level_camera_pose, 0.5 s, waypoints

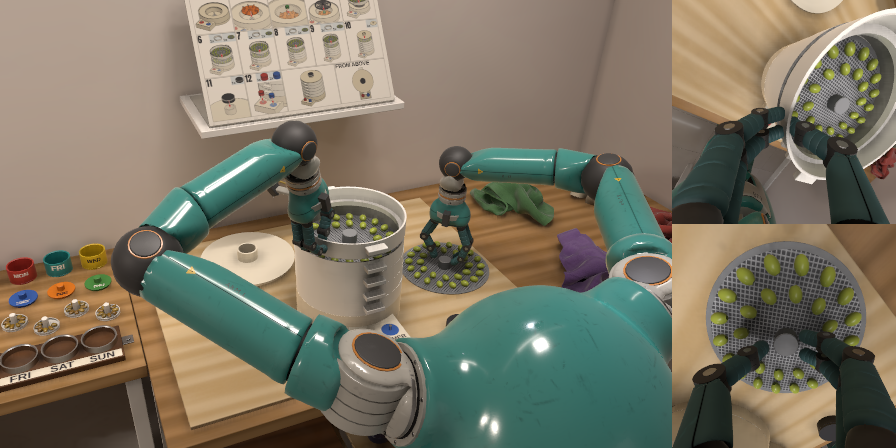R 262 829 1224, 0 100 1, 92 0 -38, 33, tips 0 -25 146, 12 24 147, -12 25 146. L -22 642 982, 16 95 25, 51 -30 81, 0, tips 0 9 145, 12 -6 146, -12 -5 146. Base. Camera 874, 1 52 85, 100 -1 0
R566707556500600501592500462033t500500500i500500500m500500500 L494661496516595525551470581000t500500500i500500500m500500500 B500500500

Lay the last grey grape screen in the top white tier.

R566711556500600501592500462008t500506500i500494500m500495500 L494663496516595525551470581004t500504500i500496500m500496500
